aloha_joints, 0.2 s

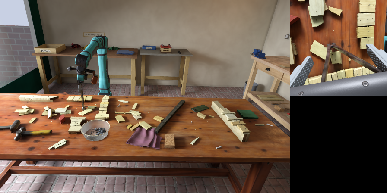R joints 3 -4 103 -15 92 -104, 572 -81 984, -20 -24 -95, -95 -17 24, 110. Base. Camera 1882 379 1543, -90 3 -44, 2 100 4
[0.050, -0.068, 1.790, -0.254, 1.609, -1.811, 1.00, 0.000, 0.000, 0.000]

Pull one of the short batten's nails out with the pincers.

[0.058, -0.114, 1.839, -0.269, 1.439, -2.178, 1.00, 0.000, 0.000, 0.000]
